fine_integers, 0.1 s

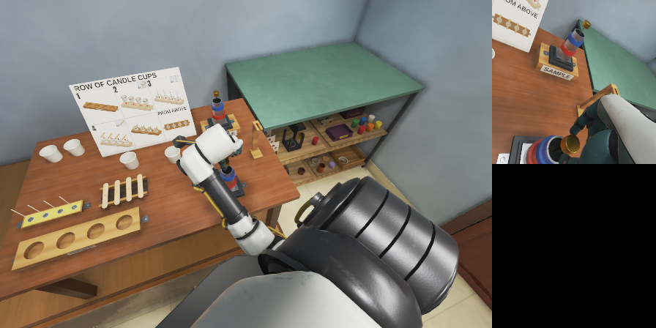R 403 -314 177, 0 0 -100, 62 -78 0, 17, tips 15 25 124, 15 68 125, 7 45 63, -10 43 56, -22 42 51. Base. Head -45 52. Camera 45 -55 721, 44 -43 -79, -70 -71 0
40316,-31448,17705,-29629,-10317,27,1704,1469,2455,12445,1499,6810,12546,692,4510,6253,-1004,4336,5565,-2189,4184,5097,0,0,0,-7801,9037

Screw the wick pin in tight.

40225,-31577,17794,-26473,-16908,0,1750,1476,2394,12447,1496,6853,12547,642,4410,6809,-1004,4186,5965,-2139,4085,5497,-2,0,3,-7801,9037
